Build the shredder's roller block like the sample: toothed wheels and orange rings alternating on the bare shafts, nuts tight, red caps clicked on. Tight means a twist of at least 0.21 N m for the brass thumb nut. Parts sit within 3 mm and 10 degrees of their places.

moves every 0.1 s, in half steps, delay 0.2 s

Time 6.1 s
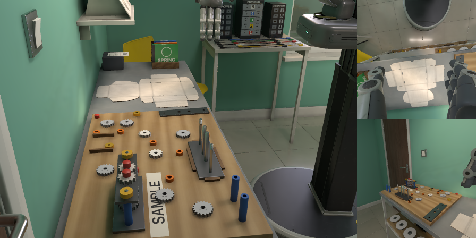C525 R533572619500600500494500400152t500408676i530590678m500590678r470590678e603439589

hold
Ri500503499r500503499
Ri500513494r500513494
Ri500520490r500520490
Ri500528483r500528483
Ri500522485r500522485
Ri500512491r500512491
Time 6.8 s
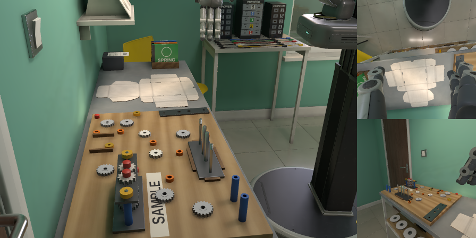C525 R534572619500600500494500400152t500408676i530606671m500590678r470606671e603439589

Ri500506495r500506495
Ri500503497r500503497
Rt500501500m500499500
Rt500509500m500491500
R500498500t500512500m500488500
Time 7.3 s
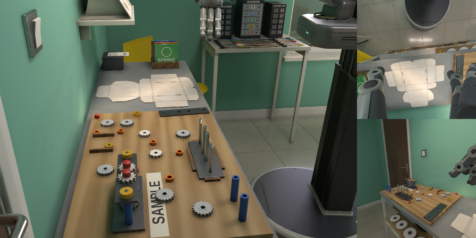C525 R533572619500600500494500400152t500407676i530623659m500590678r470623659e603439589

Rt500511499m500489499
Rt500509499m500490499
Rt500508500m500489500
Rt500507500m500488500
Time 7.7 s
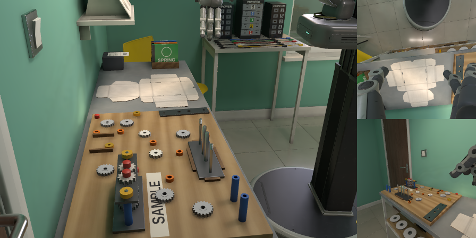C525 R533572619500600500494500400136t500418676i530621660m500578678r470621660e603439589

Rt500507500m500488500
Rt500507500m500488500
Rt500507500m500488500
Rt500508499m500488500
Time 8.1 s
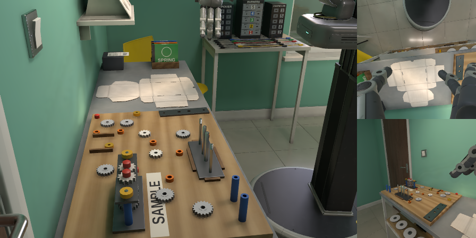C525 R533572619500600500494500400114t500427676i530621660m500564678r470621660e603439589

Rt500509500m500488498 B500500505
Rt500509500m500488493 B500500513
Rt500510500m500488487 B500500522
Rt500510500m500488485 B500500530
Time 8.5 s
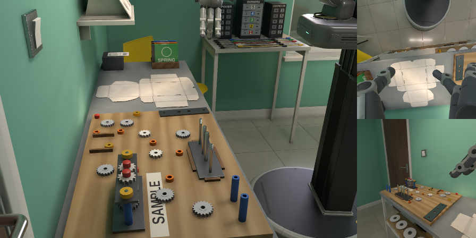C525 R533572618500600500495500400091t500435676i530621660m500550678r470621660e603439588

Rt500510500m500489489 B500500538
R499500497t500509498m500490495 B500500545
Rt500511490m500491498 B500500552
Rt500512486m500494499 B500500558
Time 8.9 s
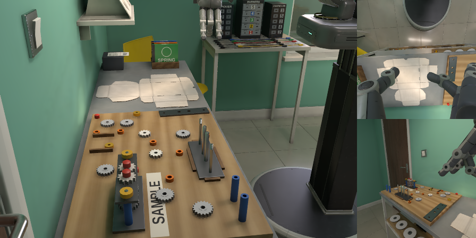C525 R531572607500600500504500400064t500446676i530621660m500533662r470621660e603439583

Rt500512484m500494499 B500500564
Rt500511489m500496500 B500500569
R501498499t500509494 B500500573
Rt500507499 B500500576
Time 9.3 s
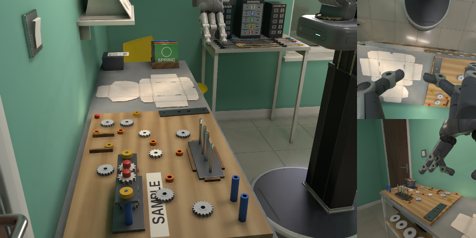C525 R529572583500600500521500402040t500461663i530621660m500525660r470621660e604439573

Rt500505501 B500500579
Rt500506501 B500500580
Rt500503500i500503497m500498499r500503497 B500500581
Rt500505498i500500499m500492497r500500499 B500500581
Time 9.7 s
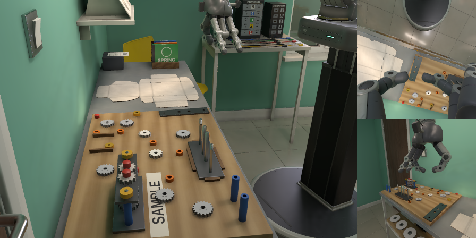C525 R534572552500600500543500410028t500470657i530621660m500522660r470621660e609439560

Rt500501499i500504497m500498499r500504497 B500500580
Rt500504499i500502498m500495498r500502498 B500500578
Rt500501501i500505496m500504502r500505496 B500500574
Rt500501501i500505496r500505496 B500500571
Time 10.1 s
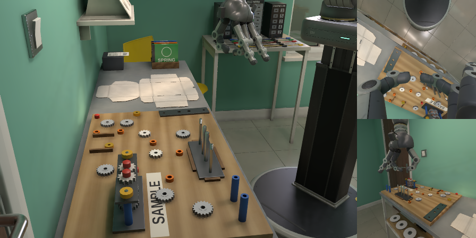C525 R546572522500600500564500423019t500475657i530619662m500517658r470619662e617439548

B500500567
B500500562
Rm500501500 B500500555
B500500548
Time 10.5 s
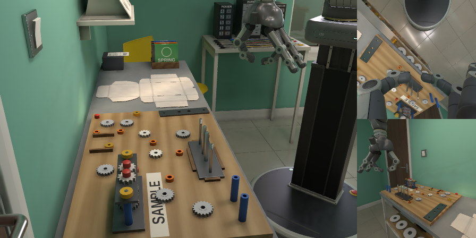C525 R563572498500600500579500439021t500476658i530623658m500520660r470623658e627439539

R498500502 B500500541
B500500534
B500500526
B500500518
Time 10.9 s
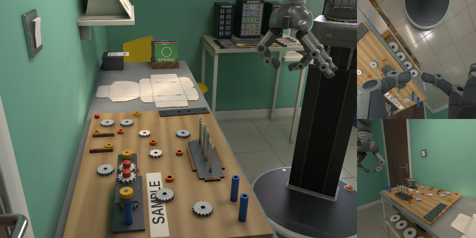C525 R577572484500600500588500452022t500476658i530625657m500521660r470625657e634439534

R498500502 B500500509
B502500499
B509500487
B518500474
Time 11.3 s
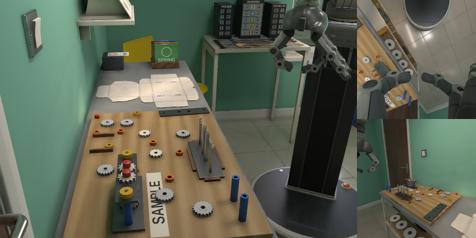C525 R584572479500600500590500457022t500476658i530625657m500521660r470625657e637439532

B527499461
R496502498 B535498449
B541498441
R496502500 B546497435
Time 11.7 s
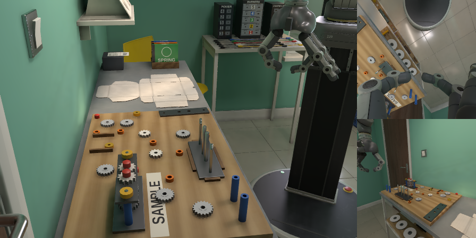C525 R573572479500600500587500451022t500476658i530625657m500521660r470625657e630439528

B549497429
B551497427
B551497428
R500498502 B549497430
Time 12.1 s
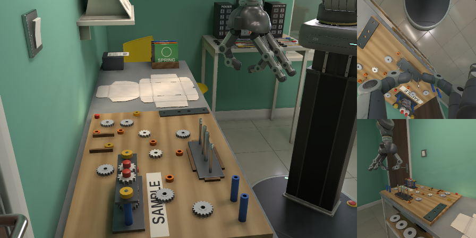C525 R543572482500600500576500435022t500476658i530625657m500521660r470625657e609439518

B544497437
B539498445
B532498455
B524499465
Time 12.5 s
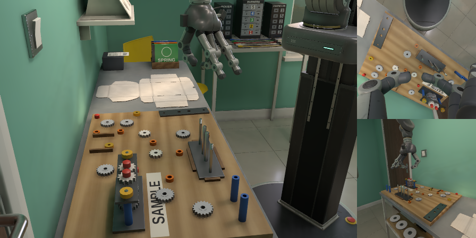C525 R512572491500600500560500420022t500476658i530625657m500521660r470625657e585439513

B515499479
R504498500
R505498497
hold
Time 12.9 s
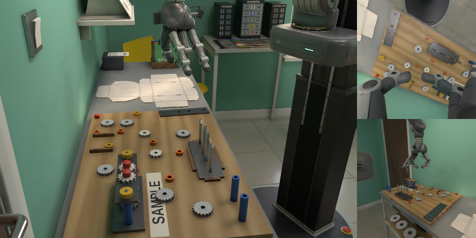C525 R497572498500600500551500414022t500476658i530625657m500521660r470625657e572439512

hold
hold
R505490488500506500500
R513482474500514500500
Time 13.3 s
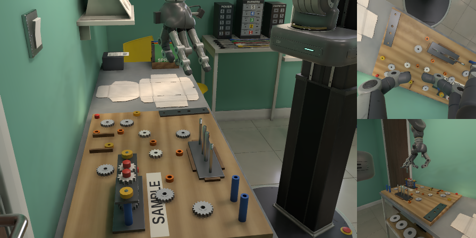C525 R497572498500600500551500414022t500476658i530625657m500521660r470625657e572439512

R524490448500530500500
R533504423500544500500
R536516409500550500500
R539522405500554500500
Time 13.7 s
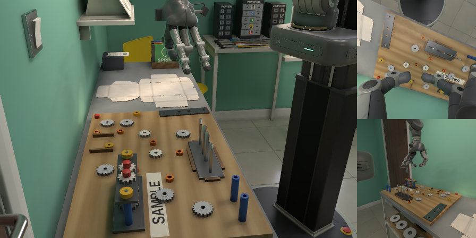C525 R500569492500600500539500408022t500476658i530625657m500521660r470625657e575438510

R540526407500554500500
R540528407500554500500
R540532407500552500500e516522438
R540532407498552501500e520524437
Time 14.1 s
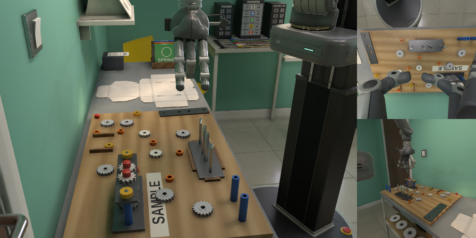C525 R508574471500600501500501400022t500476658i530625657m500521660r470625657e578440500

R540532407497552499500e521526438
R539532410497554499500
R539532410498554501500
R538532408498552501500
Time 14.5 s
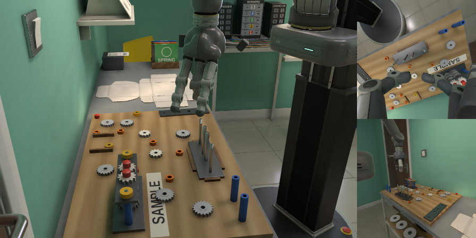C525 R517581451500600501460501408022t500476658i530625657m500521660r470625657e582446486

R539534410500552500500
R539534410500552500500
R540532407498552501500
R538532408498552501500
